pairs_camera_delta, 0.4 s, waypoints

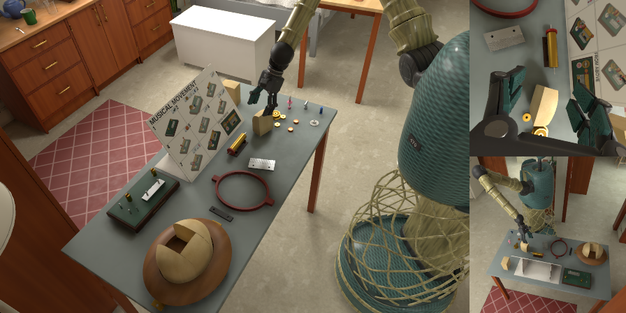R 104 -202 1387, -31 77 56, -64 -60 48, 77. Camera 1838, -7 -69 -72

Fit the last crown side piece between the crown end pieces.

position x=+24 y=-36 z=+52 rotation rx=-4.9 ry=+3.7 rz=-1.7
